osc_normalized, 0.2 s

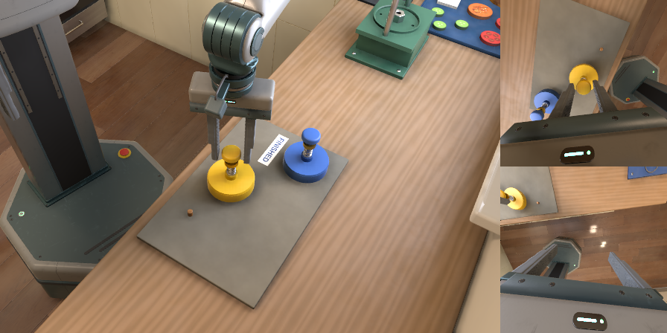R 497 -250 1171, 0 0 -100, 0 -100 0, 128. L 617 105 966, 0 0 -100, -76 -65 0, 46. Camera 1029 -265 1624, -44 44 -78, 68 73 4

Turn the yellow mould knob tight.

[0.000, 0.000, 0.000, 0.000, 0.000, 0.000, -1.00, -0.002, 0.001, 0.003, 0.002, 0.003, 0.528, 0.28]
